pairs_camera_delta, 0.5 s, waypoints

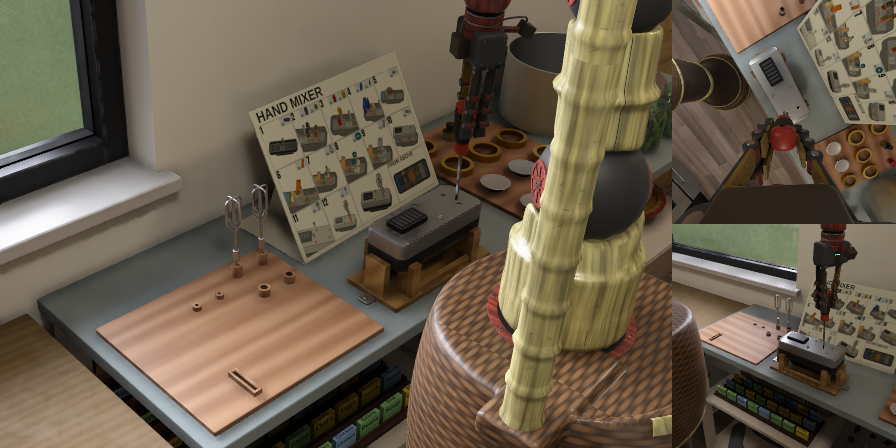R 228 -178 1628, -6 82 57, -32 -56 77, 30. Base. Camera 1038, 5 -84 -55

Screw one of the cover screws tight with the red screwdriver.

position x=-29 y=+15 z=-25 rotation rx=+1.2 ry=-42.7 rz=-29.6 grip=-29 | base forward=+0 left=+0 turn_left=+0.0
